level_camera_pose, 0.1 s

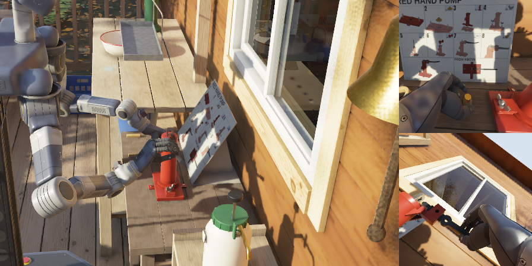R -29 886 1553, 95 10 30, 6 -98 17, 9, tips 14 31 124, 20 55 125, 4 56 124, -12 56 121, -28 56 108. L -70 1083 1860, 28 82 -50, -87 0 -49, 20, tips 15 -22 125, 15 -71 126, 6 -43 74, -10 -40 66, -22 -39 60. Base. Camera 1132, 3 47 88, 100 -6 0
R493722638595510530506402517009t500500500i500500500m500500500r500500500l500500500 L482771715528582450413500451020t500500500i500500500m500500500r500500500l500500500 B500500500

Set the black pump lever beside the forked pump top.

R493721638595511530506402516000t502522492i500490496m501496498r500498499 Lm499500500r500500499l500499499
